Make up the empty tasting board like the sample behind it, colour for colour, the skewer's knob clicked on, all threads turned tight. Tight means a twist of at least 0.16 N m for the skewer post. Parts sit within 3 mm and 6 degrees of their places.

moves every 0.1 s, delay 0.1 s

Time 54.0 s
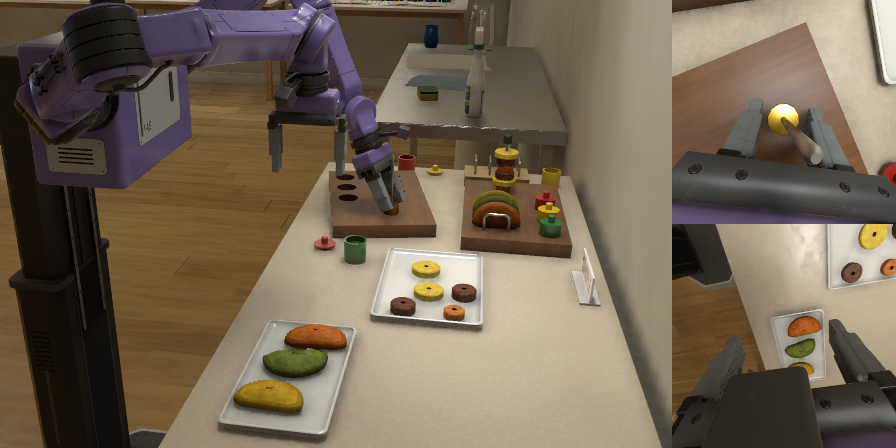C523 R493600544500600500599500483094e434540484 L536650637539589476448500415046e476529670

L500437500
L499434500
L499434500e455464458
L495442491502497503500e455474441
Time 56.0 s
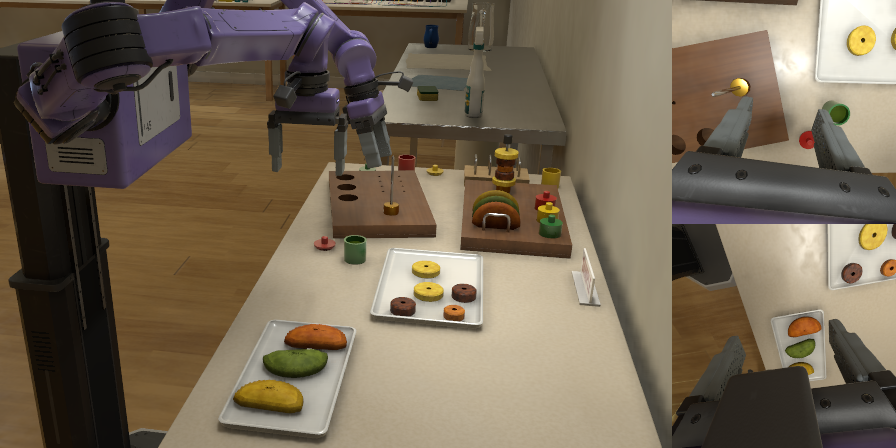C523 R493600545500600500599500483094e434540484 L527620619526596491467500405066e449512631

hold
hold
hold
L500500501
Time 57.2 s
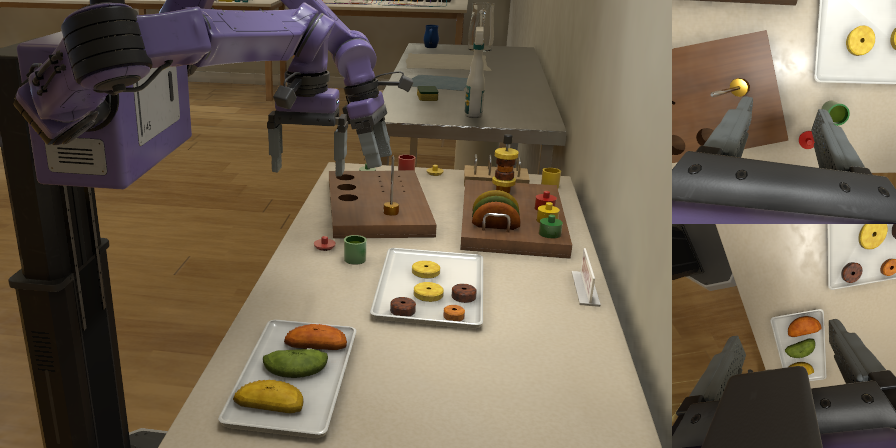C523 R492600544500600500599500483094e434540484 L527620619526596491467500406066e449512631

L508515458489506494500e516507507
L509517446486507492500e522510509
L511517437483506489500e528513513
L512516432482503487500e533516518
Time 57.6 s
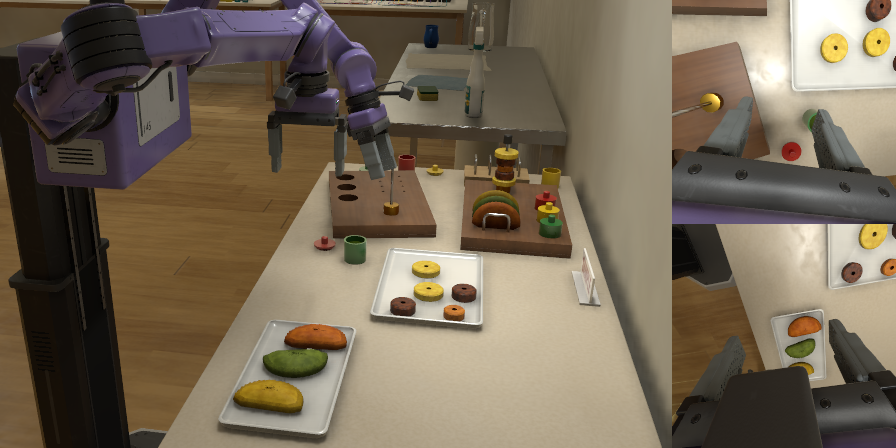C523 R492600544500600500599500483094e434540484 L529624607530593480461493408066e454514633

L512514434482498487500e537520522
L512511440484493487500e539525525
L512509452488488489500e540530528
L509510466493484493500e541534531
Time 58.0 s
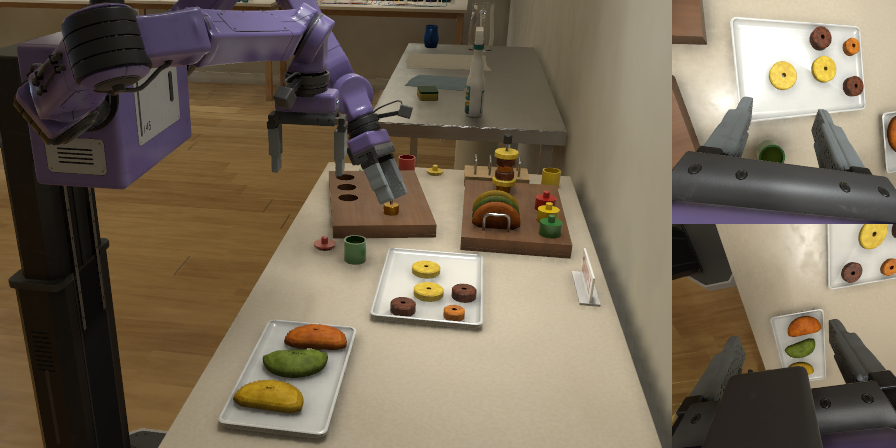C523 R493600544500600500599500483094e434540484 L533629586542582463459481411066e465520638

L504513483499480499500e540538533
L497517498505479506500e537541534
L489520510510480513500e532543533
L480521519514484519500e527543531
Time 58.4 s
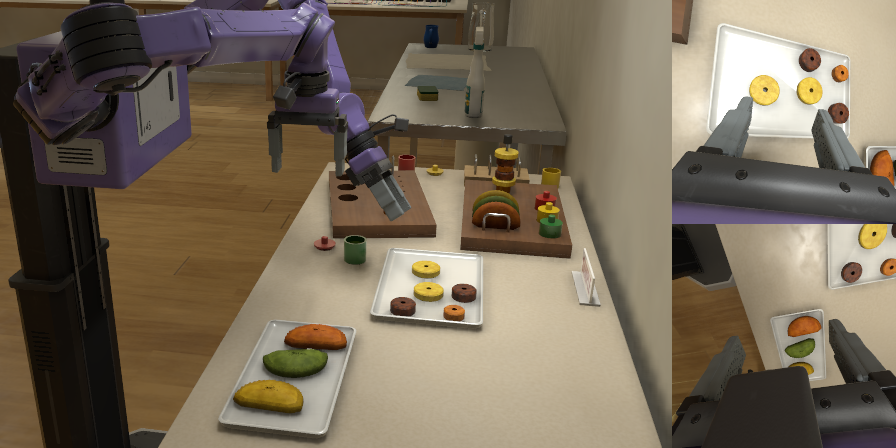C523 R493600544500600500599500483094e434540484 L535632577553578467473478406066e477531648

L472520524515489524500e522541530
L465517525515494527500e518539528
L463513524513498528500e514537525
L465508522510501527500e510532522
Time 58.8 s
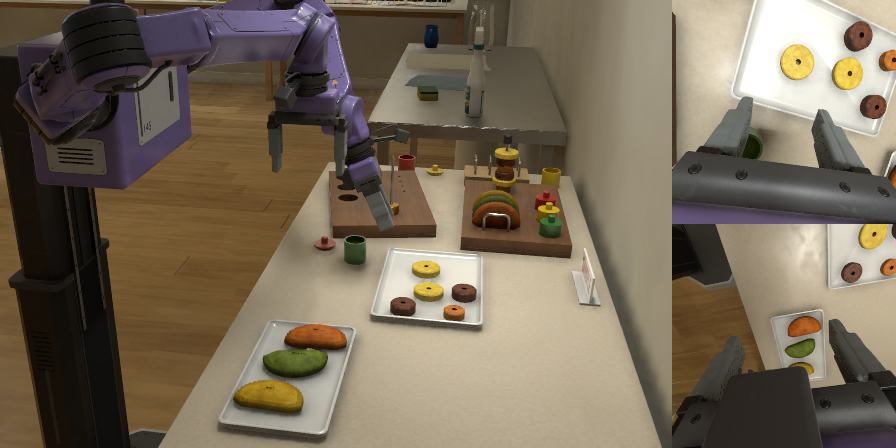C523 R493600544500600500599500483094e434540484 L527639584536593489495491401066e485544658

L469504519507503525500e507527519
L475501515505503521500e505522514
L481499511503503515500e503515510
L488499506502502509500e502510505
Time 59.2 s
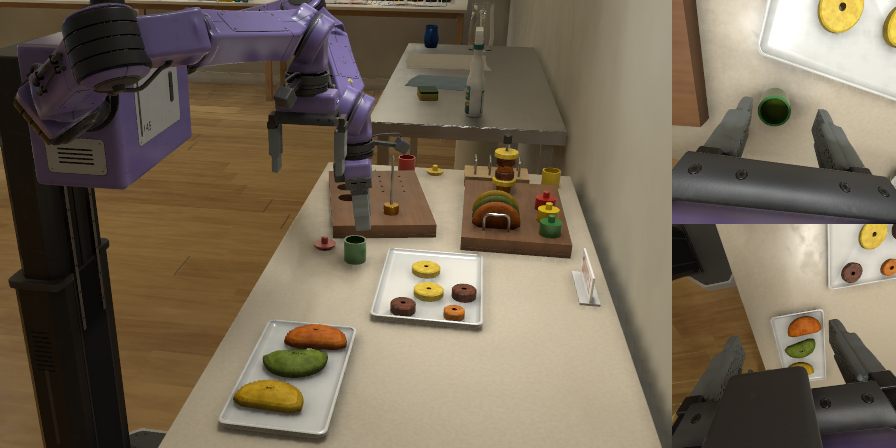C523 R493600544500600500599500483094e434540484 L517641590508600498495499400066e488554665

L494500503e501505502
hold
hold
L500504500
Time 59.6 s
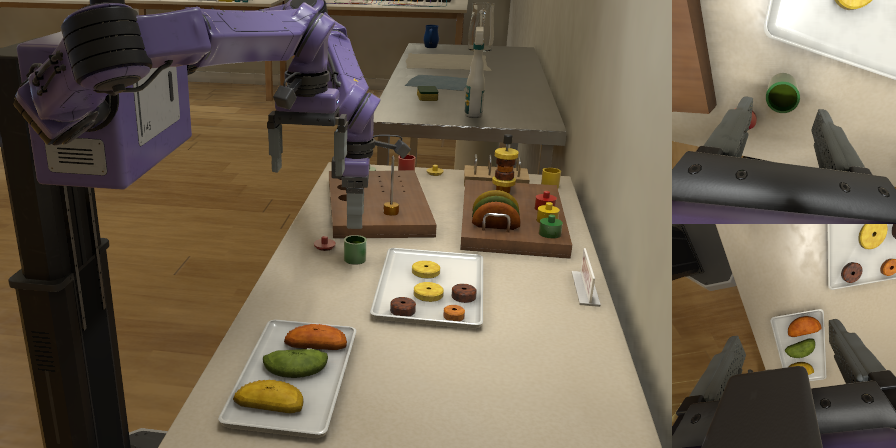C523 R493600544500600500599500483094e434540484 L514641592500600500493500400066e488556666

L500509500
L500518501
L500525501
L500530501
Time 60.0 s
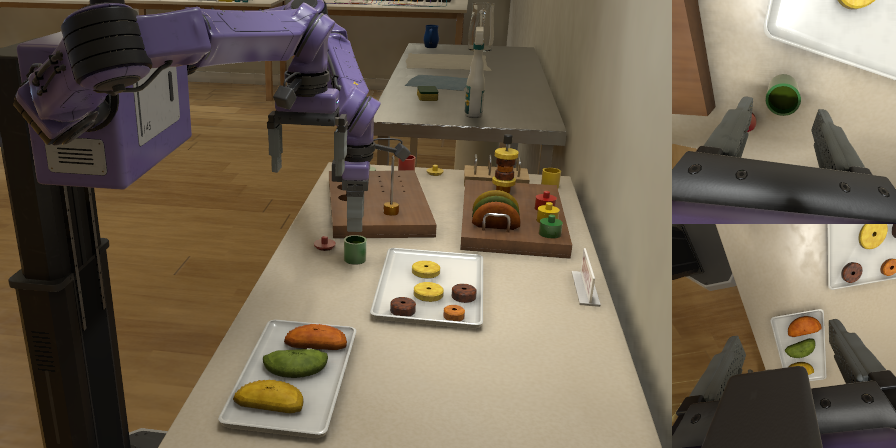C523 R492600544500600500599500483094e434540484 L514644592500600500493500400066e489557666

L500531501500501500500
L500527501
L500520500
hold
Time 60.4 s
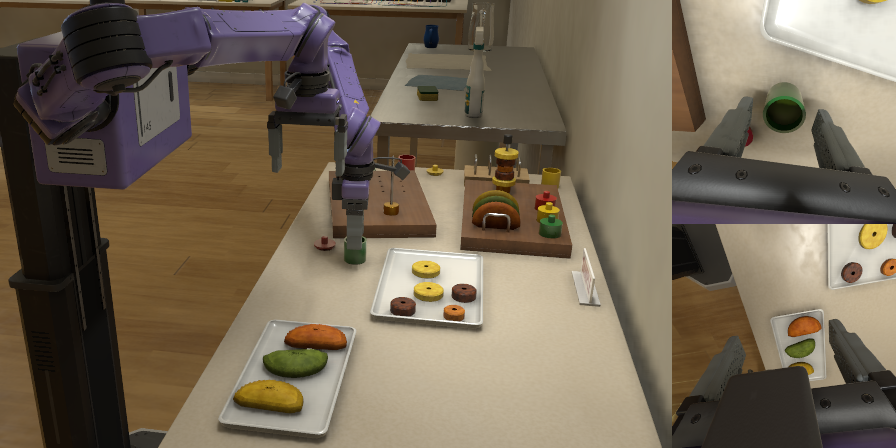C523 R493600544500600500599500483094e434540484 L514652592500600500493500400066e490562664

hold
hold
L499501500500500500475
hold
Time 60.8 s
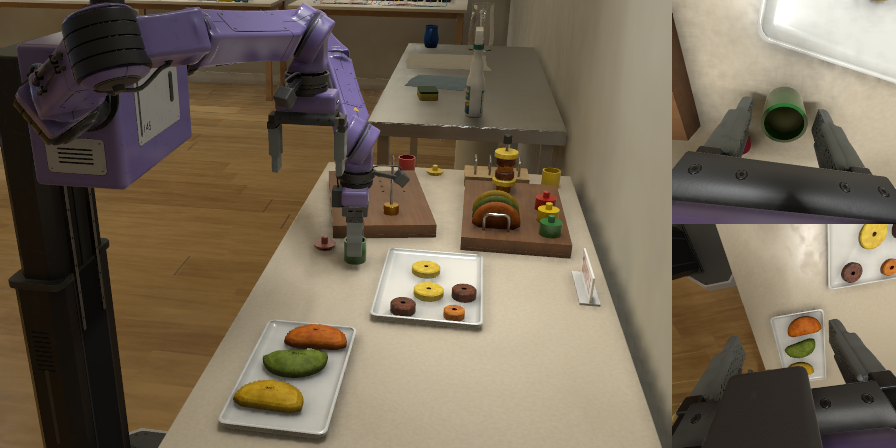C523 R493600544500600500599500483094e434540484 L514656592500600500492500400066e490563663

hold
L500500500
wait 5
L500500499
hold
hold
hold
L500496500
L500490500e499497505
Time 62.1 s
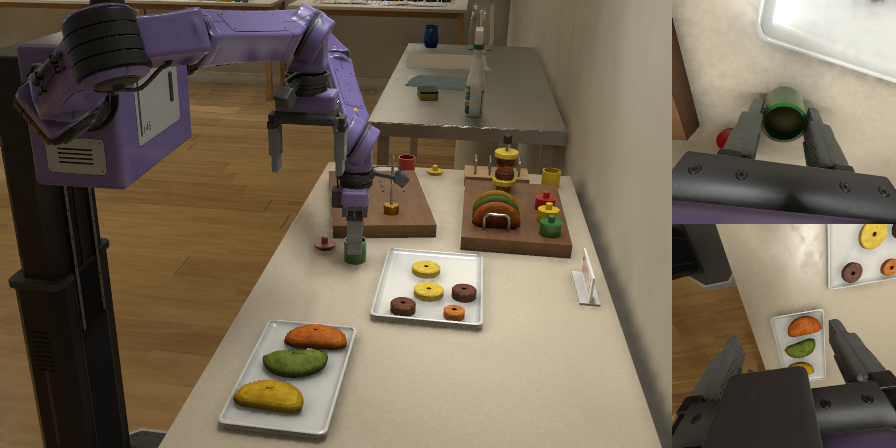C523 R493600544500600500599500483094e434540484 L514656592500600500492500400045e490564663

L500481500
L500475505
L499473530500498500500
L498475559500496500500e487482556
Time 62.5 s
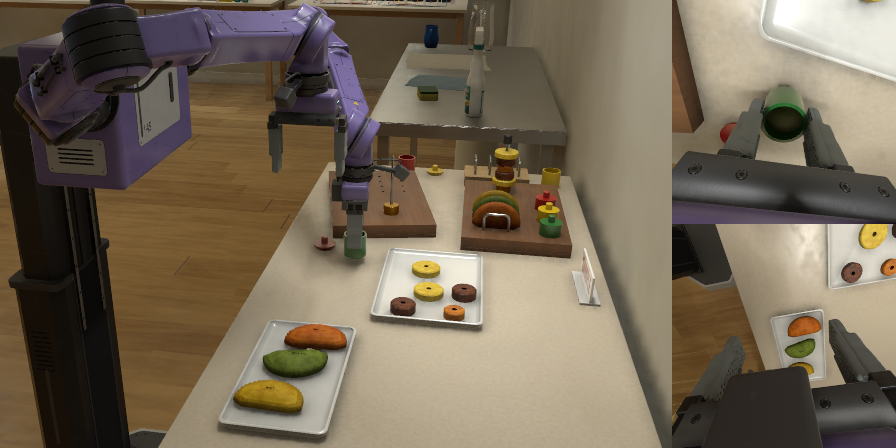C523 R493600544500600500599500483094e434540484 L514652592500600500492500400045e489562664

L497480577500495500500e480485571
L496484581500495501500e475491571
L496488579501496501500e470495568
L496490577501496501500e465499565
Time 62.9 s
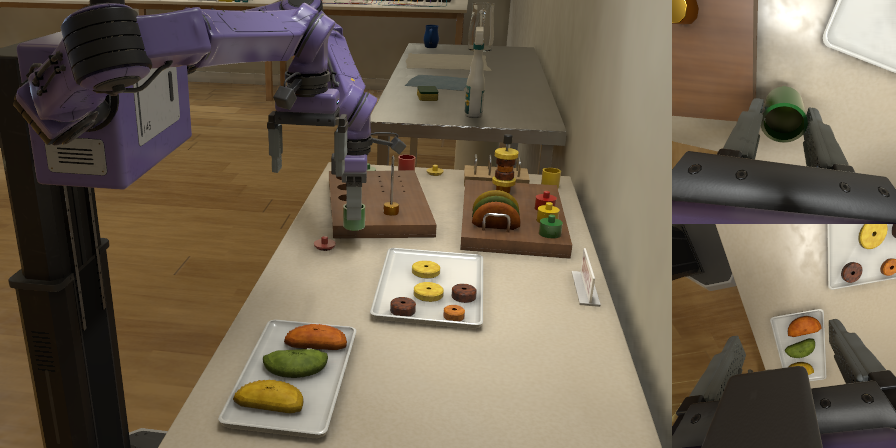C523 R493600544500600500599500483094e434540484 L514644613501600500497500400045e484556684

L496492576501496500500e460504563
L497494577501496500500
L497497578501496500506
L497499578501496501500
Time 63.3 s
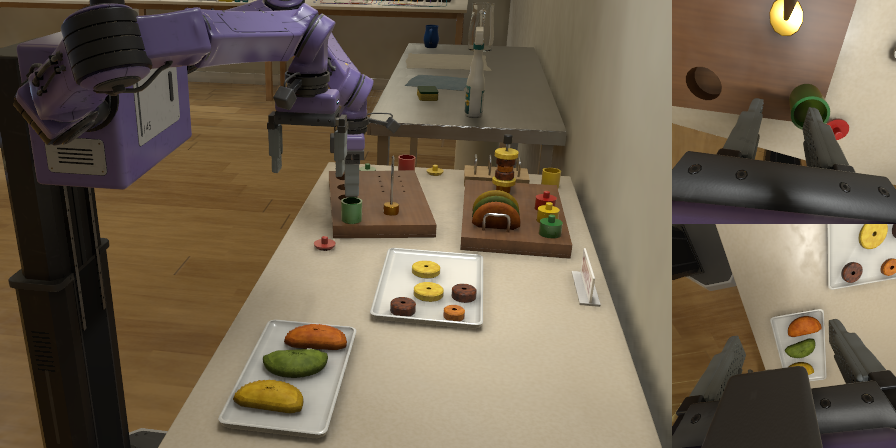C523 R493600544500600500599500483094e434540484 L513641637501600500501500400045e472557705

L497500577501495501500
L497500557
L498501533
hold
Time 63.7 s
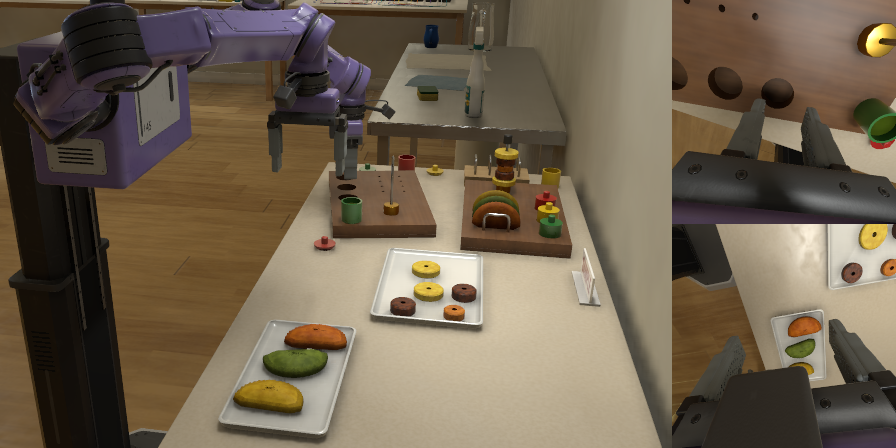C523 R493600544500600500599500483094e434540484 L512641661500600500506500400041e457562719

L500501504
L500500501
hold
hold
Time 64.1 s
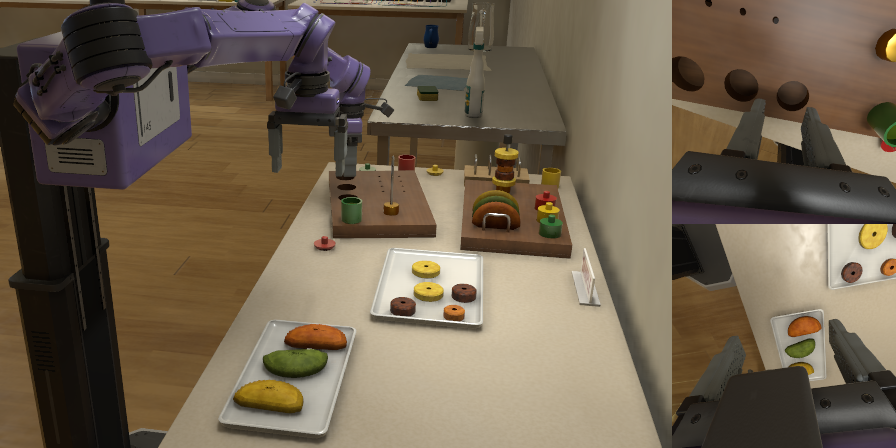C523 R493600544500600500599500483094e434540484 L512641664500600500507500400041e455563721

L500499496
L500497489
L501494475
L501491461500500500525
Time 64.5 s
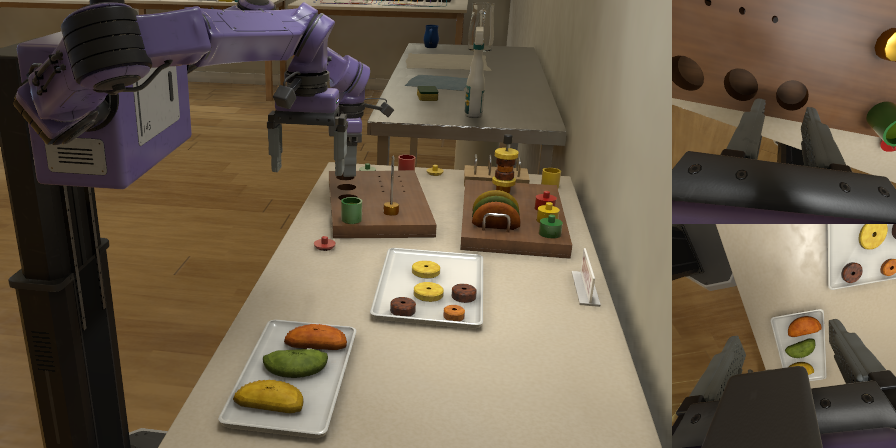C523 R492600544500600500599500483094e434540484 L512641663500600500507500400041e456562720

L502490447
L502492437
L502496434e539484458
L501500435499500500500
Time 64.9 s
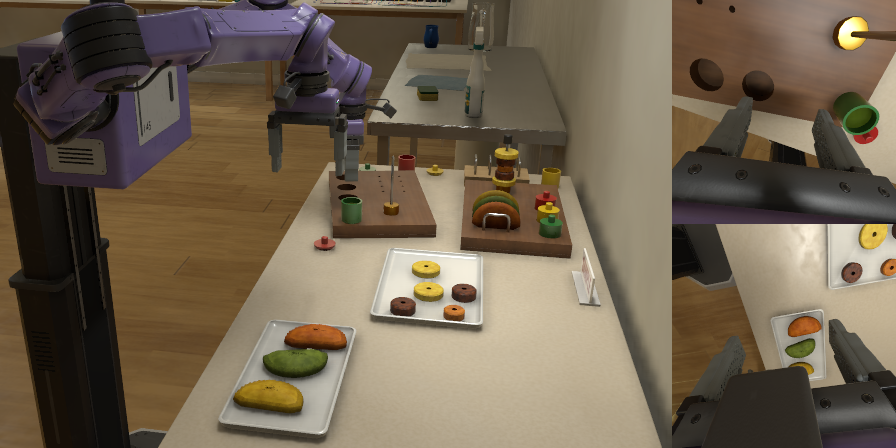C523 R492600544500600500599500483094e434540484 L512638649500600501507501400066e465556712

L501502445
L500503458
L500503474
L500502487
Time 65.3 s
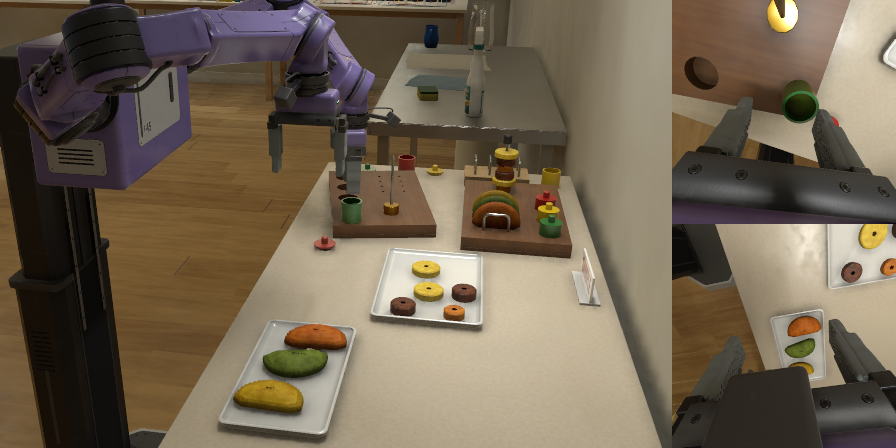C523 R493600544500600500599500483094e434540484 L513638630500600501507501400066e476553698

hold
hold
hold
hold
L500504500
